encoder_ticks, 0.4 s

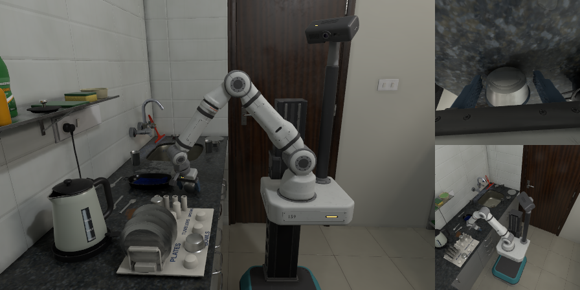R joints 88 35 110 -35 50 -45, -21 -472 867, -44 13 -89, -29 -96 0, 79. Torso joints 468. Base. Camera 1129 -305 1419, -96 -3 -29, -3 100 -2
3049,2442,3302,1652,2621,1539,79,468,0,0,2048

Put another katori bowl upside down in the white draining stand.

2963,2543,3233,1502,2845,1707,79,468,0,0,2048
